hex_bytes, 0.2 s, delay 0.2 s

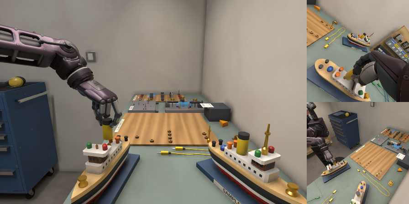R -125 174 450, 2 100 0, 97 -2 -23, 18, tips 13 25 104, 20 54 105, 5 56 105, -9 35 47, -18 35 43. Base. Camera 357, 0 26 97, 100 1 0

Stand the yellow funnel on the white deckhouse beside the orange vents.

8047FE807800800800F77800800800800800800800800800800800800800800800800800800
